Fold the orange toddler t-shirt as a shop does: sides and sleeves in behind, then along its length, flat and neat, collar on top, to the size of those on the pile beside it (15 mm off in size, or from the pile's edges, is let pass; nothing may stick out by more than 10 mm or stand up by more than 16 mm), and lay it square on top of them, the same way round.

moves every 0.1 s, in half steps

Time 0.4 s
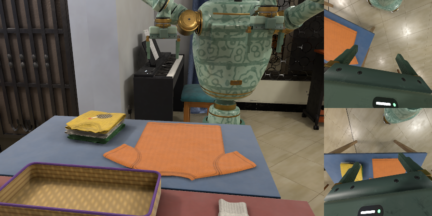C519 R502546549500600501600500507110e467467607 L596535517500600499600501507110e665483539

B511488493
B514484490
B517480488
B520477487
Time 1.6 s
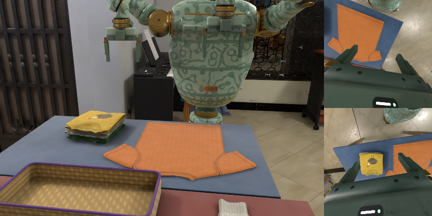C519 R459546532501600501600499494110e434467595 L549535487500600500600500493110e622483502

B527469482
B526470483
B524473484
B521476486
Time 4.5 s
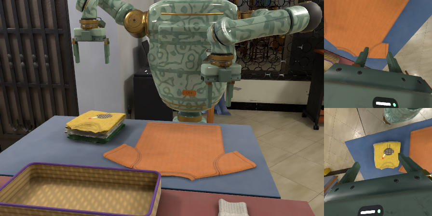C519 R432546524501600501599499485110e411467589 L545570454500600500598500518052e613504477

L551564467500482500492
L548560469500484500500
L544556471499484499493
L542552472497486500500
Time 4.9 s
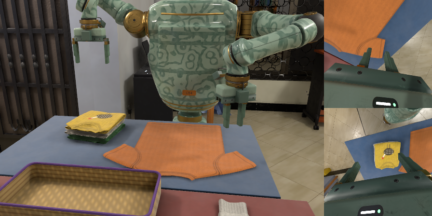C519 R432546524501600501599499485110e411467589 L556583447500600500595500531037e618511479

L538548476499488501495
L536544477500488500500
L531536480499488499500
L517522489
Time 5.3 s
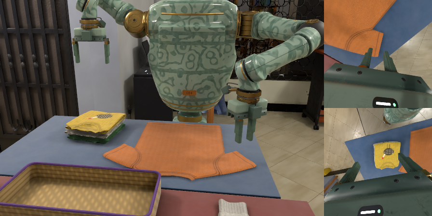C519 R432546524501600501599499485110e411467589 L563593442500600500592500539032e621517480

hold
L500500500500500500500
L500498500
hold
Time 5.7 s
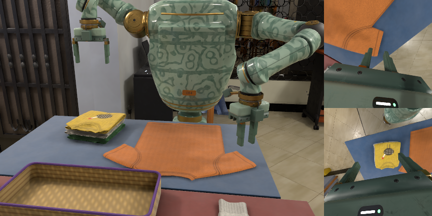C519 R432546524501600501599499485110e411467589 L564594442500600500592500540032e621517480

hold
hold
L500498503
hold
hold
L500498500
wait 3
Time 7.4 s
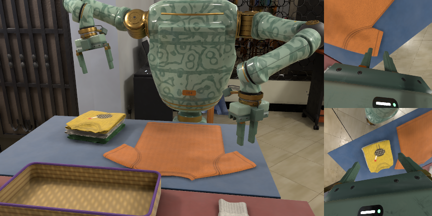C519 R440555519523597494592476469110e401488590 L564594442500600500592500540032e621517480

R562532464501512472500e467604455
R575530461503508473500e473604438
R590524458504502478500
R598518459505496482500e493584398
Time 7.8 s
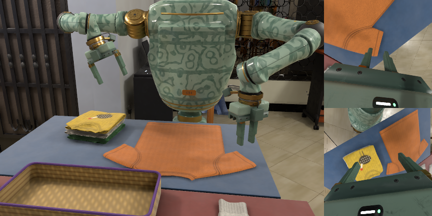C519 R454560512538592494586462465110e395509577 L564594442500600500592500540032e621517480

R604514462508492488500e503570385
R603508465507488496500e515546372
R602504472507484502500e530522364
R596502480505484509500e539504369
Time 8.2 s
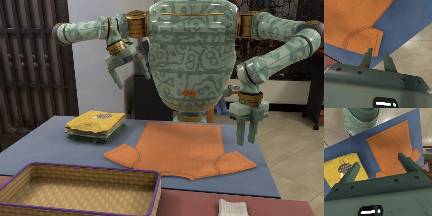C519 R478562504541591505588462471110e398520550 L564594442500600500592500540032e621517480

R585500487502484517500e548486375
R570500490499486523500e554470388
R556502492497488527500e559458399
R543504496495490529500e557452415
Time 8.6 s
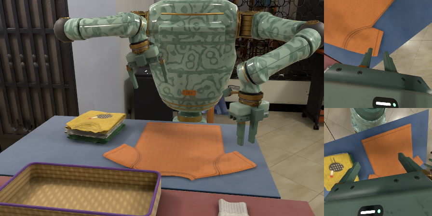C519 R492563502523597508596479480110e409515525 L564594442500600500592500540032e621517480

R531504496493492528500e560448429
R521502494490494525500e553450446
R513500493491496522500e544456459
R506500495492498518500e537464472
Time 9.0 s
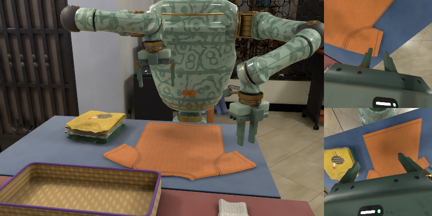C519 R496564500504600502599496484110e421504513 L564594442500600500592500540032e621517480

R503500497495498513500e522478483
hold
R500500500
hold
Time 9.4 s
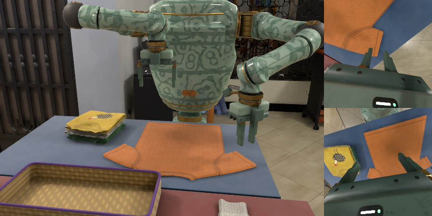C519 R496564500500600500599500485110e424501510 L564594442500600500592500540032e621517480

hold
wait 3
R500498503499500501500
hold
hold
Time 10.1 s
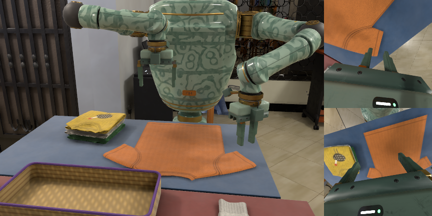C519 R496564500500600500599500485110e424501510 L564594442500600500592500540032e621517480

R501500501
hold
R507502502500500500493
R522510504 L500502500
R541520506500500500492 L500504500
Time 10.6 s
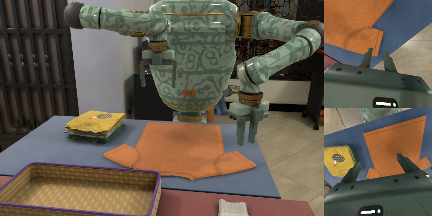C519 R497564500500600500599500485103e426502509 L564594442500600500592500540032e621517480

R555526507 L500506500
R562528505500500500489 L500506500
R566530507 L499506501
R570534509500500497489 L499506501
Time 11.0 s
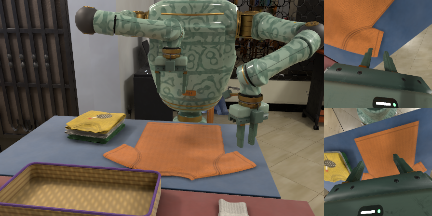C519 R510571501499600500599501485084e439506501 L564595442500600500592500540032e621518480

R576536509 L500508500
R579536509500500500488 L499508499
R582538509 L499508499
R582540509499500499488 L499508501
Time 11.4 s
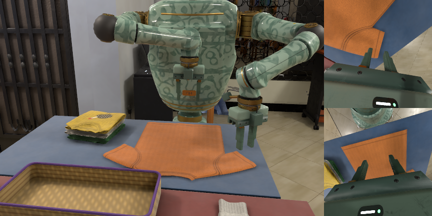C519 R527579503499600500599501485061e456512494 L563597441500600500592500540032e620519480

R580538508 L499508501
R579536509499500499491 L499508501
R575538510 L500508500
R569540507500500500496 L500508500
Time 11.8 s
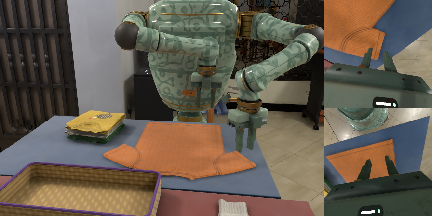C519 R543587505499600500599501485040e473518493 L563599441500600500592500540032e620520480

R555546504e553540508 L500506500
R542548505500500497496 L500506500
R534546504 L500506500
R527538503499500499500 L499504501
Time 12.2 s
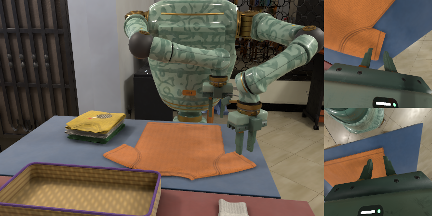C519 R553597506500600501599500485032e484526495 L563601441500600500592500540032e619521480

R515522502
hold
hold
hold
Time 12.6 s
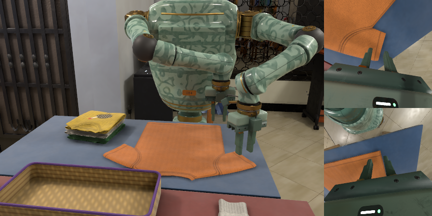C519 R555600506500600500599500485032e486528495 L563601441500600500592500540032e619521480

hold
R500504500 L500504500
R500510500 L500510500
R500516500 L500514500
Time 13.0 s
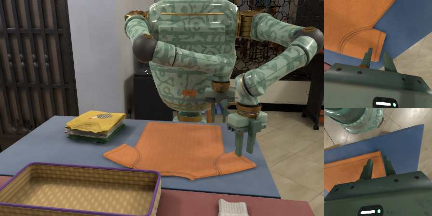C519 R556601506500600500599500485032e486529495 L563602441500600500592500540032e619522480

R500518503 L501514501
R500520503 L499514501
R500520503 L499514501
R500516503 L499514501
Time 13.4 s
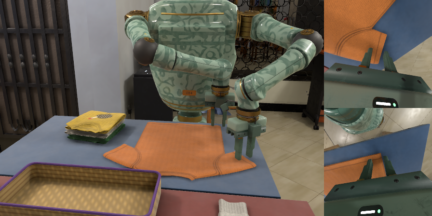C519 R555606506500600500599500485032e486531496 L563606441500600500592500540032e618524480

R500512500 L501512501
R500508500
L500500500
hold
hold
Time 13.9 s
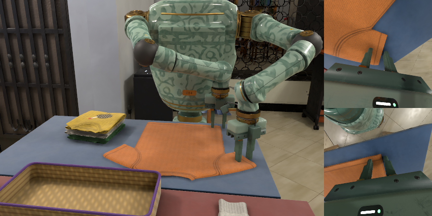C519 R556607506500600500599500485032e486532496 L563607441500600500592500540032e618525480

R500500500 L500500500
R500502500 L500502500
R500504503 L500504503
R500504503 L500504503
L501504501
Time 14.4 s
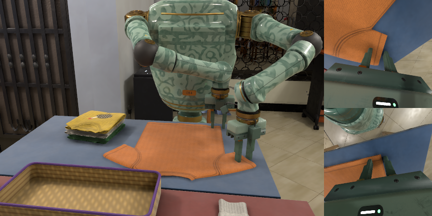C519 R556608506500600500599500485032e486533497 L563608441500600500592500540032e618525480

R500502500
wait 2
R497502500500500500496 L497504500500500500496
R496502501500500500492 L497502500500500500492
R496502501 L496502498
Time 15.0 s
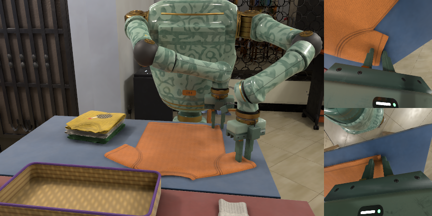C519 R555608506500600500599500485023e486533497 L562608441500600499592501540024e618525480

R496502501500500500496 L497502500501500499496
R493502501 L496502498
R493502501500500500496 L496502498500500500496
R494502500 L494502500
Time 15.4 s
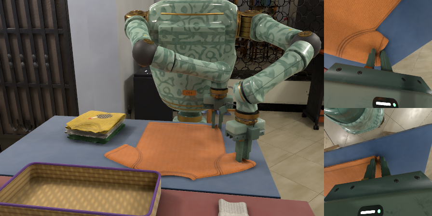C519 R554608506500600500599500485015e485533496 L562607441500600500592500540016e616525479

R494502500500500500496 L494502500500500500496
R493502501
R493502501500500500496 L494502500500500500496
R493502501 L493502498
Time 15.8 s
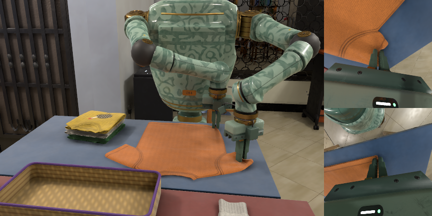C519 R553608506500600500599500485005e484532496 L561607440500600500592500540007e616525479

R493502501 L493502498
hold
hold
R499502501500500500495 L500502500500500500495
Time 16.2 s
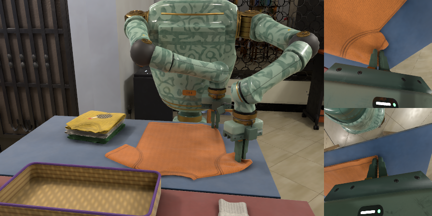C519 R553608507500600500599500485002e484532496 L560607440500600500592500540003e615525479

R497502500
hold
hold
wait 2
R499492501 L499482501500502500500
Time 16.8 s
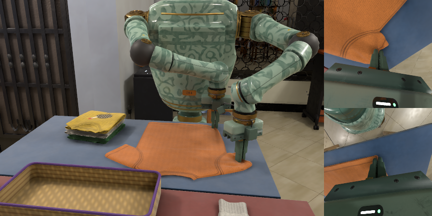C519 R552608506500600500599500485002e483532496 L560607440500600500592500540003e615525479

R497484500 L496464501
R496480501500500497500 L493456501499504499500
R496482501 L490460504499506496500
R496484501499500496500 L484462504497510494500
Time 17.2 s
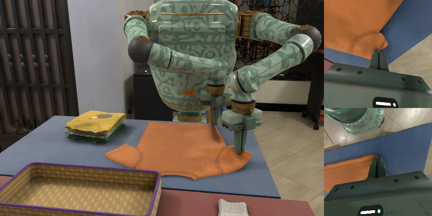C519 R552605506501600500599499485002e482530495 L559600440501600499593500537003e615521478

R494486503499500496500 L481462503496512496500e490484495
R491486502499500493500e476504498 L480464505496512496500e489484497
R491486502499500493500 L477466505496514496500
R489486502499500493500 L472470504496516496500
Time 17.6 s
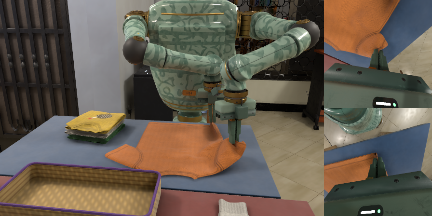C519 R550601507506600499599493485002e477530495 L553591441504600495596497527003e613516477

R489488502498500491500 L469472504496518493500
R489490502499500490500 L467474506496518493500
R487490504499500490500 L464474506495520491500
R486490502499500490500 L460478507495522491500
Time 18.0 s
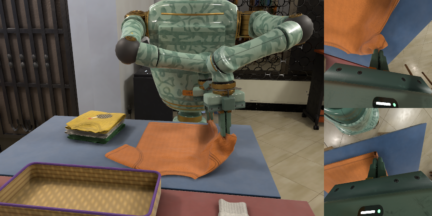C519 R547599507513599498598486485002e471530495 L546586442509599491599492513003e606512475

R486492502498500489500 L460480507495522491500
R484494504498500489500 L460484507495522491500
R484494504498500489500 L457488507496524490500
R484496504498500489500 L456490508495524488500
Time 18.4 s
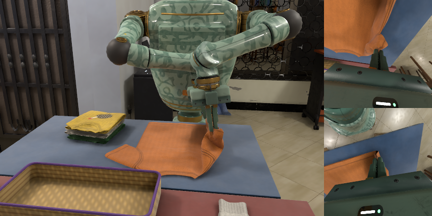C519 R544598508520598497597479486002e463531496 L539583443513598486599486499003e596508474

R484498504499500487500 L456494508495524488500
R484498504500500489500 L457498507496524490500
R486498502498500489500 L457500507496524490500
R486502502498500489500 L457504507496524487500
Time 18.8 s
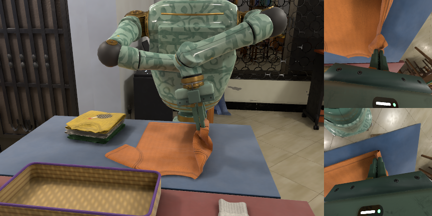C519 R541598508529596496595471486002e455533498 L529583445518596480596478483003e585507475

R483502502498500489500 L456506508496524487500
R483502502498500489500 L457510507498524489500
R486504505499500490500 L460512507498524489500
R487506504499500490500 L463516507498522489500
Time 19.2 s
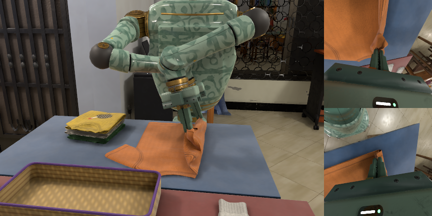C519 R538598509537593495592462486002e447536501 L519586446524594474588468465003e572507477

R486506502498500489500 L464518506498520489500
R486508502499500490500 L464522506498520489500
R489508502499500493500 L470522506498518491500
R494506503499500496500 L483514505499510496500
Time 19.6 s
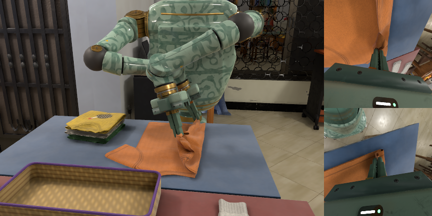C519 R535600509543590494589457486002e440538505 L513590447527592470581462455003e562511480

hold
L500498500
hold
hold
hold
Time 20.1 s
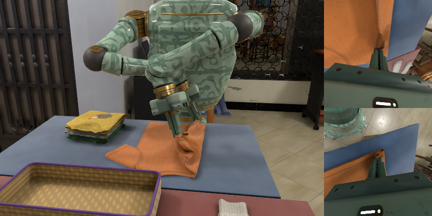C519 R535600509544590494589456487002e440539506 L512590447527591470580461454003e561511481

R503498500500500503500 L508494500501496501500
R507496499501500504500 L517488498501490504500
R510496499500500506500 L524484497501488507500
R511496500501500507500 L527482497502486509500
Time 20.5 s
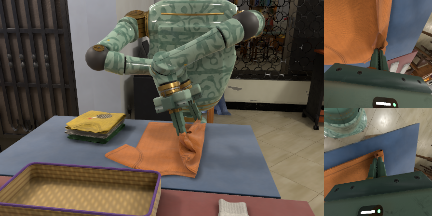C519 R536600509540591494590459487002e442538504 L516588446526593472584465459003e565509479

R511494500501500507500 L527480497502484511500
R513494499501500510500 L528480496502482511500
R513494499501500510500 L531480496502480511500e549494488
R513494499501500510500 L533480494504480510500e550498489
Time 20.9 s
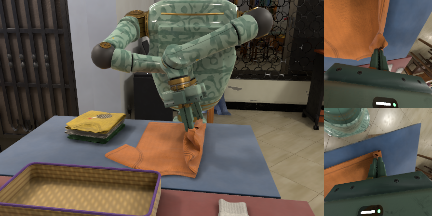C519 R538599509535594495593465486002e449536501 L521584446521595476591472469003e575507477

R513494499501500510500 L533482494504480510500e546496491
R513496499502500509500 L531486496504480510500
R510498499502500509500 L528486496505480512500
R510498499501500510500 L530486494505478512500
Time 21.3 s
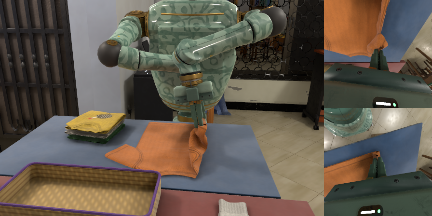C519 R541598508528596496595471486002e455533498 L528581444517597482596480482003e584506475

R511498500501500510500 L528488496505480509500
R511498500501500510500 L527490497505482509500
R508498500502500509500 L526496495505482509500
R508500500501500507500 L524504497505484509500
